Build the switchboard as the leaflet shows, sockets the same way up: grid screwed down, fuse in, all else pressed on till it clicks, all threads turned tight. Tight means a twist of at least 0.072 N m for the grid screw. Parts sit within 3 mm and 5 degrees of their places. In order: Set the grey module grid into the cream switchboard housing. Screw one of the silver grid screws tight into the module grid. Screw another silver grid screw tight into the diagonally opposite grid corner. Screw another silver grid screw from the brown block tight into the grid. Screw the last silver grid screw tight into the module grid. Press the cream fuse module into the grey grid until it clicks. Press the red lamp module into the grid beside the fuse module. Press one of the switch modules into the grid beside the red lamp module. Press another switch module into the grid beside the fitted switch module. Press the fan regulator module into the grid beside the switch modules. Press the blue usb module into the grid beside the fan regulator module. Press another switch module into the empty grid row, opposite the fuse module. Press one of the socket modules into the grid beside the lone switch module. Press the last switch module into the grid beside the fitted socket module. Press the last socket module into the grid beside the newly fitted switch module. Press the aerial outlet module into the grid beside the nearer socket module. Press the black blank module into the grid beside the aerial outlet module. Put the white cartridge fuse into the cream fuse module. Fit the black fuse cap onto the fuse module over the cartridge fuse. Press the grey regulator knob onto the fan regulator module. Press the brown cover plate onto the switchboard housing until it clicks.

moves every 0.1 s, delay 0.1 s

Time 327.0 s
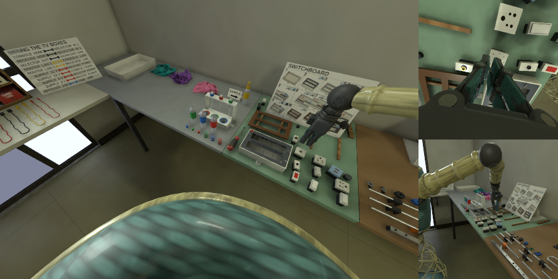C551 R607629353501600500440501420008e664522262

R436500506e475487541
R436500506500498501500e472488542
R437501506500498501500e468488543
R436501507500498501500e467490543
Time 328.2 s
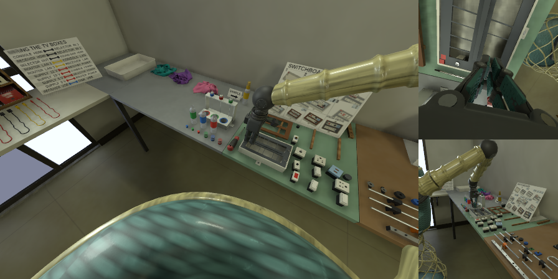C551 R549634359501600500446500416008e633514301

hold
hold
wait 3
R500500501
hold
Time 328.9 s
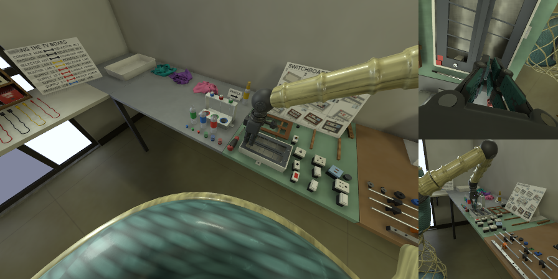C551 R549635359500600500446500416008e633514301

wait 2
R500501499
R500502498
R500503498
R500504499
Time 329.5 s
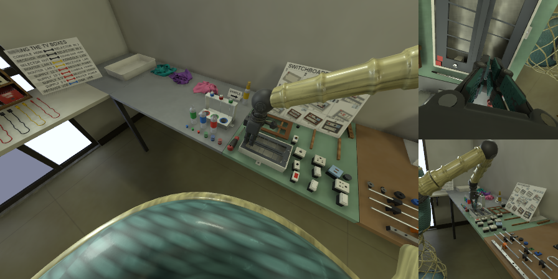C551 R549636359500600500446500416008e633515302

R500505500
R500504500e502506502
R500504500e502505501
hold
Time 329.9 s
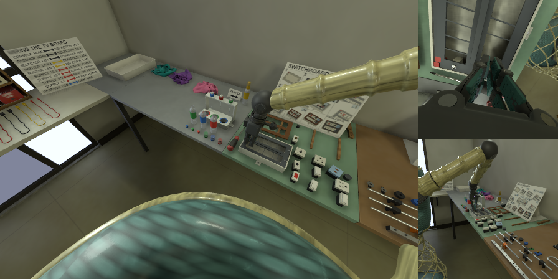C551 R549637359500600500446501416008e634516302

hold
hold
R500502500
R501500500
hold
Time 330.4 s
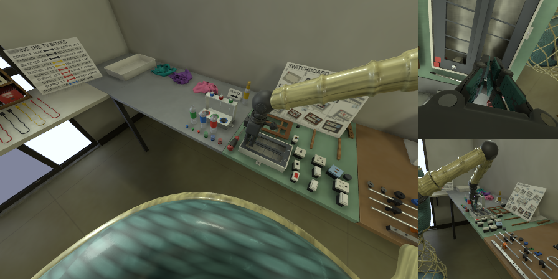C551 R549637359500600500446500416008e634516302

R501501500
hold
R500500501
R499500501
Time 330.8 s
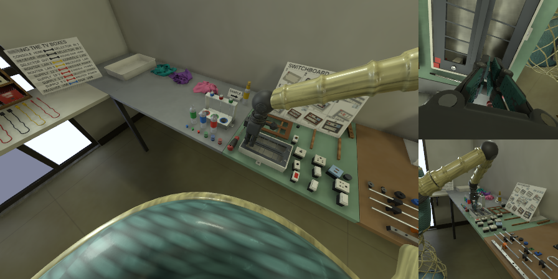C551 R550637359500600500446500416008e634516302

hold
R499500500
R499500499
R500500499
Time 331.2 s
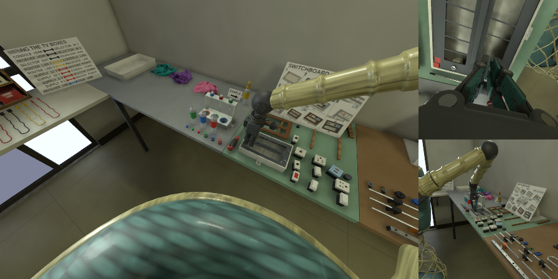C551 R549637359501600500446500416008e633515302

hold
hold
R500500501
R500501501
R499502500
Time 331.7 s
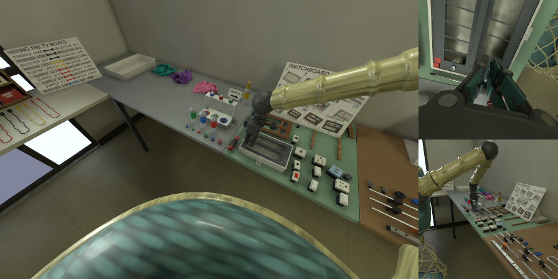C551 R550637359500600500446500416008e634515302

hold
R500501500
hold
hold
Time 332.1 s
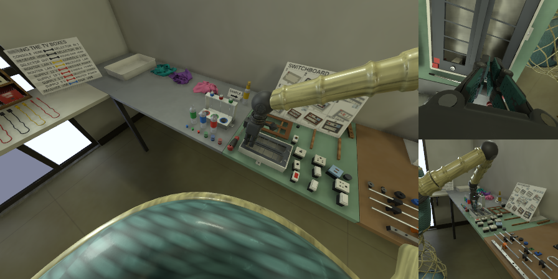C551 R550638359500600500446500416008e634516302

R500500500500500500510
R500500500500500500507
hold
R499500500
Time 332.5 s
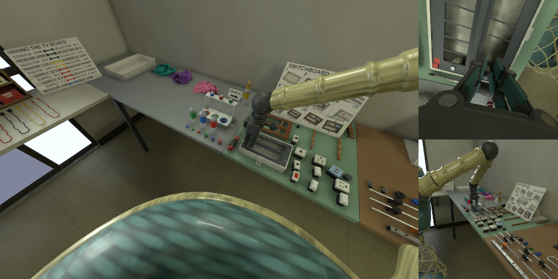C551 R550638359500600500446500416015e634516302

hold
hold
R500497500
R500491500
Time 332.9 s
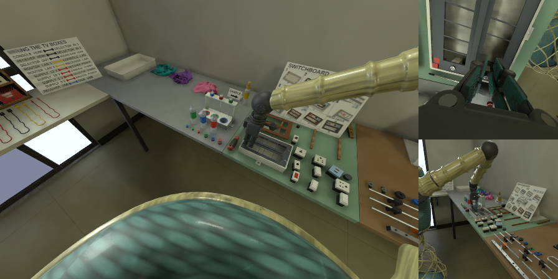C551 R549637359500600500446500416015e634515302

R500489500500495500500
R499492500500488500500e506503497
R499496500500478501500e510509498
R500499500501468502500e511513498
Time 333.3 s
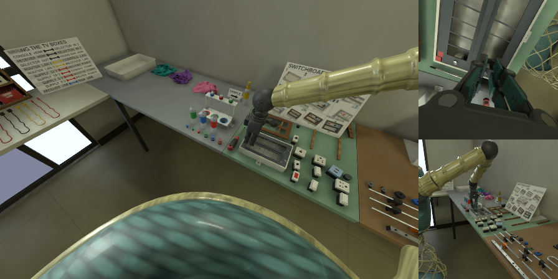C551 R549634359500600500462500408015e636516300

R500500500501460502500
R499499500500454502500e513518498
R499499500500452502500
R499500500500452502500e511519500
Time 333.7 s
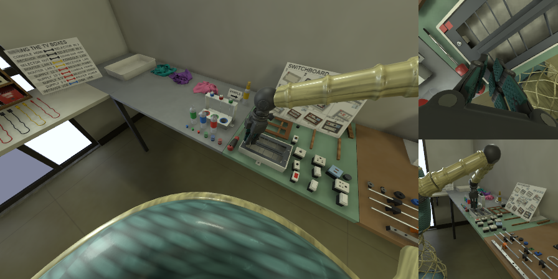C551 R549634359497600499526500403015e641523299

R499500500499452502500
R499500499499451501500e506517503
R499500500499451501500
R500500500498452501500e503515505
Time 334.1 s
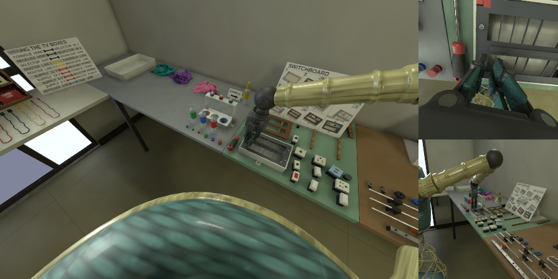C551 R549634358497600495584500445015e644530301

R500499500498452501500
R500500499498451500500e499511507
R499500499498451500500
R499500500497452500500e496508508
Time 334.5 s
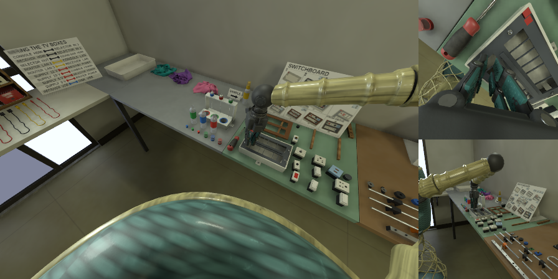C551 R549634358501600490599500515015e643535303

R500499500498454499500
R500500500499457499500e496504506
R500501500499464499500
R500503500499474499500e497505505
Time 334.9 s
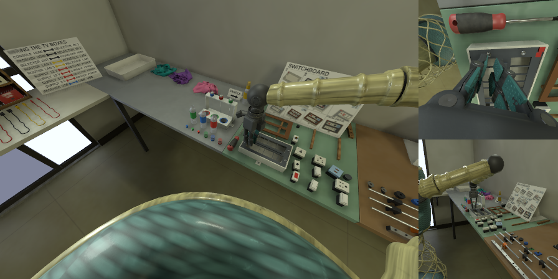C551 R549634358508599491571500570015e642537306

R500506500499484499500
R500510500
R500509500
R499504500501500500500
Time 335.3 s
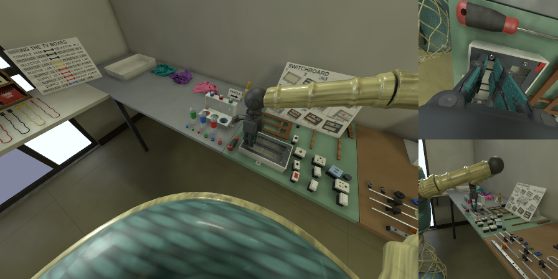C551 R549637358511599491561501580015e641539308

hold
R500500499500500500500
R500500500
R500500500500500500485
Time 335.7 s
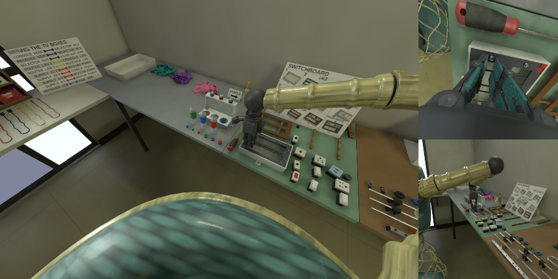C551 R549638358511599492560500580015e641539307

hold
hold
hold
R498500499500513500500e500501500
